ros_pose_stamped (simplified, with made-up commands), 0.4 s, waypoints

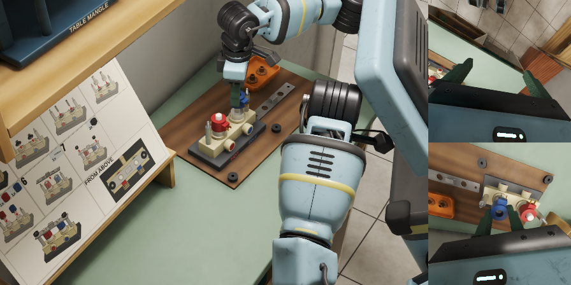R 567 -247 136, 0 0 -100, -10 100 0, 33. L 331 155 301, 0 0 -100, 0 100 0, 110. Base. Camera 320 846 1110, 19 -68 -71, -97 -26 -1
right_pose: {position: {x: 0.5665, y: -0.2471, z: 0.1361}, orientation: {x: 0.048, y: -0.999, z: 0.002, w: 0.001}}
right_gripper: {position: 0.0332}
left_pose: {position: {x: 0.3310, y: 0.1554, z: 0.3005}, orientation: {x: 0.000, y: -1.000, z: 0.000, w: 0.000}}
left_gripper: {position: 0.1100}
base: {forward: 0.0000, left: 0.0000, turn_left: 0.000}

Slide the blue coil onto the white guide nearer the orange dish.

right_pose: {position: {x: 0.5666, y: -0.2471, z: 0.1254}, orientation: {x: 0.048, y: -0.999, z: 0.002, w: 0.001}}
right_gripper: {position: 0.0302}
left_pose: {position: {x: 0.3310, y: 0.1554, z: 0.3006}, orientation: {x: 0.000, y: -1.000, z: 0.000, w: 0.000}}
base: {forward: -0.0001, left: -0.0002, turn_left: 0.000}
